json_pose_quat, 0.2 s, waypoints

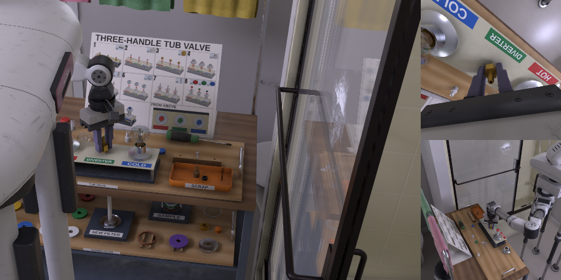R 584 -196 927, 0 1 -100, -62 78 0, 21. Base. Camera -644 -339 1700, 85 -10 -52, -8 -99 7
{"arm": {"position": [0.584, -0.196, 0.927], "rotation": [0.003, -0.331, 0.944, 0.002], "gripper": 0.021}, "base": [0.000, 0.000, 0.000]}

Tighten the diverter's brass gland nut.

{"arm": {"position": [0.586, -0.195, 0.927], "rotation": [0.000, -0.247, 0.969, 0.005], "gripper": 0.015}}
